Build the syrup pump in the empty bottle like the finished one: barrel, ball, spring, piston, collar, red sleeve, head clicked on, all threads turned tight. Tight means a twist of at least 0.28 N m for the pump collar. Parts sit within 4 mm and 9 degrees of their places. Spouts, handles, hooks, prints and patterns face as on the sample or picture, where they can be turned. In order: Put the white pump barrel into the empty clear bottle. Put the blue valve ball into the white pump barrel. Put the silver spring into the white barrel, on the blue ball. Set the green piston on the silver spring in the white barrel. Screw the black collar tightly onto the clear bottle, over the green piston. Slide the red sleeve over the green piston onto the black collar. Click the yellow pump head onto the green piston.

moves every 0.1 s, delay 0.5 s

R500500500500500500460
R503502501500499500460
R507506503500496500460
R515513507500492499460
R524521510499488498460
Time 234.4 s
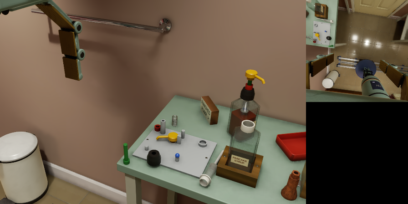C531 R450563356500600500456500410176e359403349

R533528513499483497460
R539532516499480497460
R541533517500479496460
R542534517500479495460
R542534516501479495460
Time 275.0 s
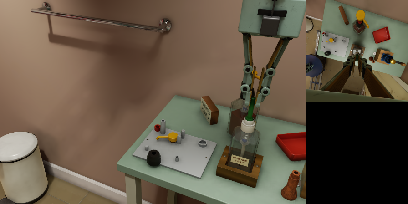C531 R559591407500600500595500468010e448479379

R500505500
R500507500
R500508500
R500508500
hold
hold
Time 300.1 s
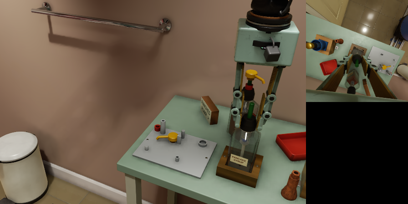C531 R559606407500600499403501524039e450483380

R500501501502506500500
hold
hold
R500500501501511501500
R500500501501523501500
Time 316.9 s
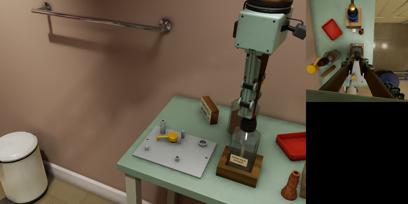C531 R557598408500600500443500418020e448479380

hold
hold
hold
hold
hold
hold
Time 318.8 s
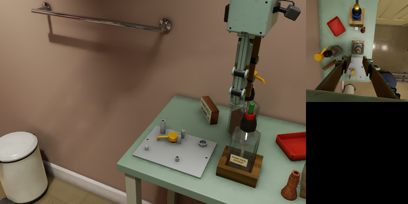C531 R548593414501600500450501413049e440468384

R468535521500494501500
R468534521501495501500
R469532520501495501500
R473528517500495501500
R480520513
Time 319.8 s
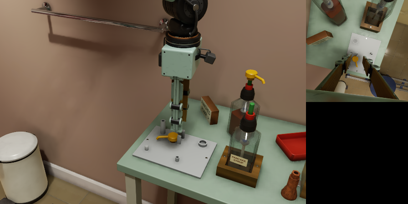C531 R515628436500600499469500405049e433467401

hold
hold
hold
hold
hold
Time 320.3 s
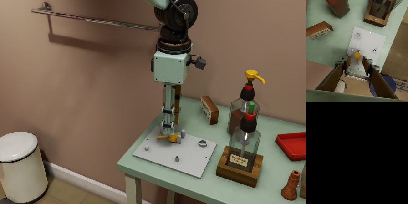C531 R512631438500600500471500404049e432467402

R500505501
R501510501
R501516500
R500519500
R500517500
R500512500
R500505500
hold
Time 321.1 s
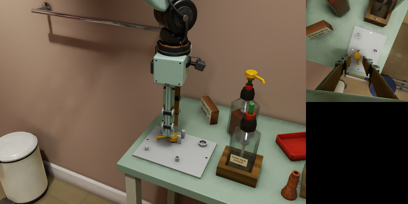C531 R512634438500600500471500404049e434470402

hold
hold
R500500500500501500474
hold
hold
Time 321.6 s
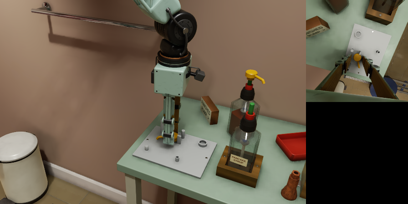C531 R512641438500600500471500404049e436473403

hold
hold
hold
hold
hold
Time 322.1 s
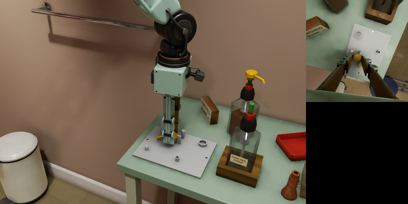C531 R512641438500600500470500405032e436473403

R500494500
R500487499500499500500
R501475498500495500500
R505465497500491500500
R511457493500487501500
R516454488500483501500
R522456484500482501500
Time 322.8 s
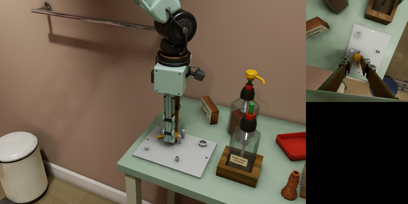C531 R512638438500600500470500404032e435471403

R527459481500482500500
R531464478499481500500
R533467476499481500500
R534468475500481500500
R535469475500481500500
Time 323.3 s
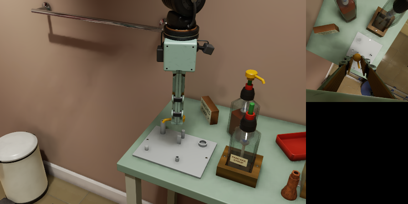C531 R518616433500600501496501400032e431462396

R535468475500482499500
R535469475499482499500
R535470474499482499500
R534475476499482499500
R530482478500485499500
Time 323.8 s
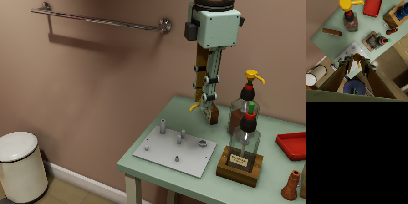C531 R536597421499600501531501405032e435462387

R524489483500489499500
R516498489499493499500
R509505495499495499500
R503506498
hold
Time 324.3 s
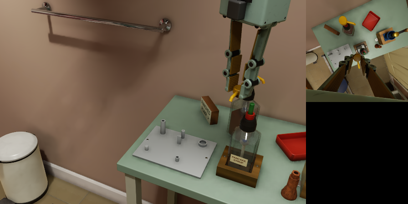C531 R553582408499600501560501420032e442470379

R500501500
hold
hold
hold
hold
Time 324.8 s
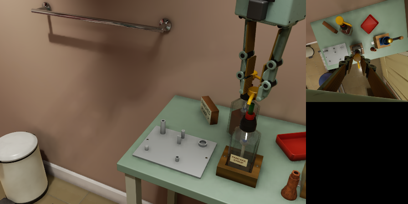C531 R558583405500600500566500425032e445474378

R500504501
R499509502
R499512501
R500513500
R500512500
R500513500
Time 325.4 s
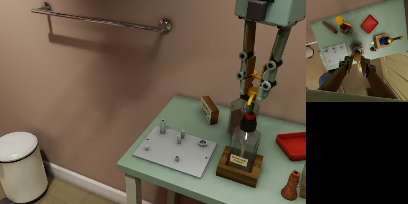C531 R558583405500600500566500425032e445474378

R500514500
R500516500
hold
hold
R500510500
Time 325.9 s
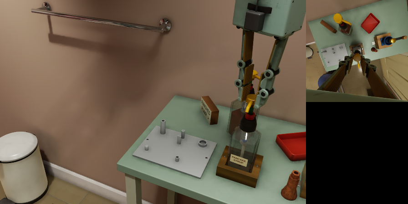C531 R557588406501600500566500425032e446475378

R500506500
R500503500
R499501500500500501525
R499500500
hold
hold
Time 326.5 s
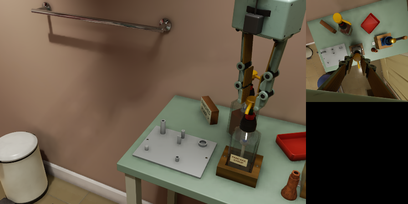C531 R558589406501600500566500425031e446475378

hold
hold
hold
R500496500
R500490500
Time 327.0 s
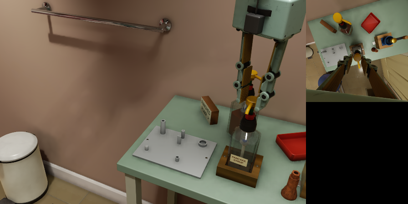C531 R557589406500600500566500425052e446476378

R500479500
R500471499
R497464493
R493464486
R490468480
R490476479
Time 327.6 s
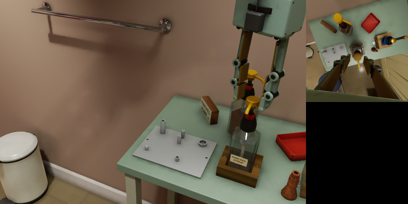C531 R557586406500600500566500425057e445474378

R493486484
R495492490
R498497496
R499499499
hold
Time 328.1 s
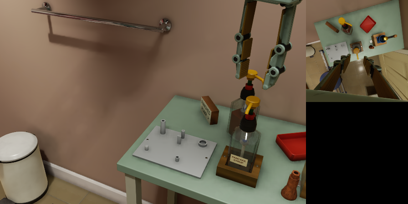C531 R554569399501600501566500425057e439464373

hold
hold
hold
R500500500
hold
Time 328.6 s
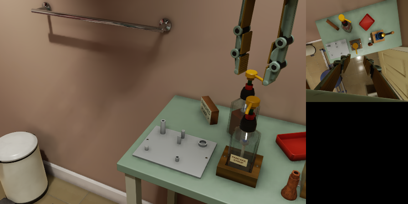C531 R552566396500600501566500425057e438462372

hold
hold
hold
hold
hold
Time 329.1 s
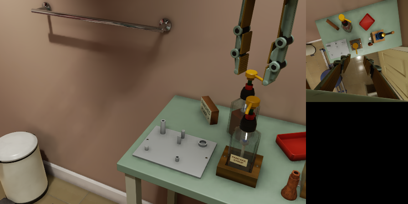C531 R552566396500600500566500425057e438462372

hold
hold
hold
hold
hold
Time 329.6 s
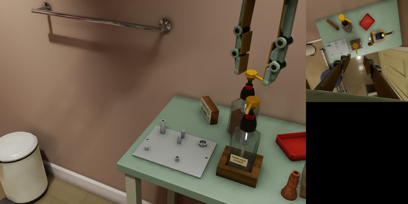C531 R552566396500600500566500425057e438462372

done
